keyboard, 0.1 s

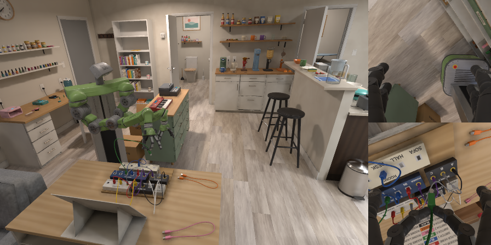R -272 779 1232, 5 89 -46, 87 -26 -42, 126, tips 18 -84 142, 18 82 143, -18 12 146, -18 -6 143. L -202 915 1615, 0 100 0, -80 0 -60, 126, tips 18 74 147, 18 -74 147, -18 -74 147, -18 74 147. Base. Camera 1775, -2 43 90, 100 4 0

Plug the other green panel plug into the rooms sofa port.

R> d3 f11 w5 i1 q5 j4 x1
